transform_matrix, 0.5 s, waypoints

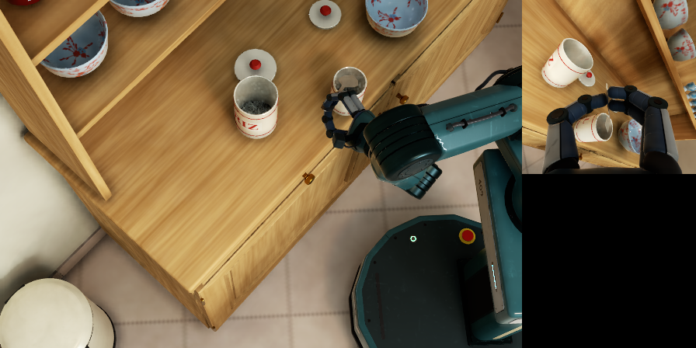R 396 -247 1098, 61 -75 -27, -30 -53 79, 0, tips 0 -9 108, 10 5 109, -10 5 109. Camera 548 343 2408, -2 -33 -94, -100 5 0
matrix: 0.734 -0.304 0.608 0.396 0.398 -0.534 -0.747 -0.247 0.551 0.789 -0.271 1.098; gripper: 0.000; thumb: 0.000 -0.009 0.108; index: 0.010 0.005 0.109; middle: -0.010 0.005 0.109

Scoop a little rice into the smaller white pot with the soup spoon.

matrix: 0.735 -0.302 0.608 0.403 0.402 -0.527 -0.748 -0.244 0.547 0.794 -0.266 1.129; thumb: 0.000 0.006 0.096; index: 0.010 -0.009 0.099; middle: -0.010 -0.005 0.102
